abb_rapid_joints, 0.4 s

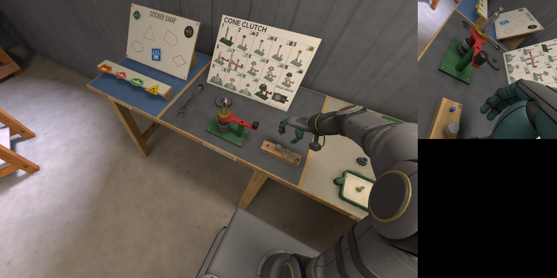R joints -16 13 -11 114 52 44 -93, 455 139 925, 1 1 -100, 45 89 1, 34, tips 12 16 104, 18 62 105, 4 63 105. Torso joints 499. Base. Camera 1 194 1459, 48 28 -83, 50 -87 0
MoveAbsJ [-15.9,12.7,-10.9,113.9,52.1,44.2,-93.3], vmax, fine, tool0;
g_MoveTo 34.4;
Set_thumb [12.2,15.5,104.3];
Set_index [18.0,62.3,105.1];
Set_middle [3.7,62.7,105.2];
Set_torso [499.4];
Set_base [0.0,0.0,0.0];

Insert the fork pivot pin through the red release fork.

MoveAbsJ [-16.0,12.4,-11.0,116.2,53.0,40.6,-92.5], vmax, fine, tool0;
g_MoveTo 34.3;
Set_thumb [12.3,14.8,104.3];
Set_index [17.3,63.1,104.9];
Set_middle [3.7,62.8,105.2];
Set_base [-0.1,0.0,0.0];
